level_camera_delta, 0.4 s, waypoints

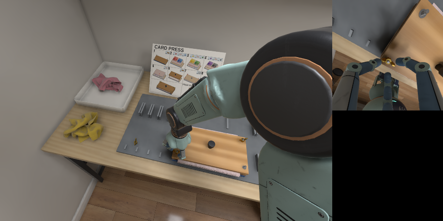R 48 633 277, 1 100 -1, 98 -1 -17, 37, tips 0 -25 147, 25 15 146, -22 13 147. Base. Camera 738, 0 79 61, 100 0 0

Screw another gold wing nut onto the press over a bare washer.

R500500500500397501497t500500500i497498501m499501500 B500500500
